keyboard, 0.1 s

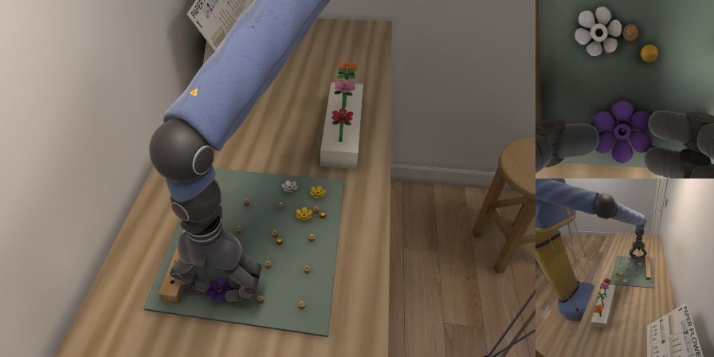R -139 784 480, 1 100 -1, 99 -1 -17, 36, tips 0 -31 159, 15 27 160, -15 27 160. Base. Camera 817, -4 71 70, 100 6 0

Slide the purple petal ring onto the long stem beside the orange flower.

> d1 r6 x15 index 0 -1 0
